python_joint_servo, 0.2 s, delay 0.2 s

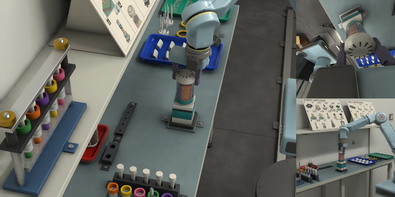R joints -2 29 50 95 -46 78 -44, 458 295 167, 1 2 -100, 98 -19 0, 56. Torso joints 399. Camera 310 1399 1001, 19 -75 -63, -97 -25 0
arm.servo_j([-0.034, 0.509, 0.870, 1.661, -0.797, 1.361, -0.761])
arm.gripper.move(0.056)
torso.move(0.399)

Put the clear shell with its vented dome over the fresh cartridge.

arm.servo_j([-0.197, 0.521, 0.680, 1.576, -0.732, 1.372, 0.032])
arm.gripper.move(0.046)
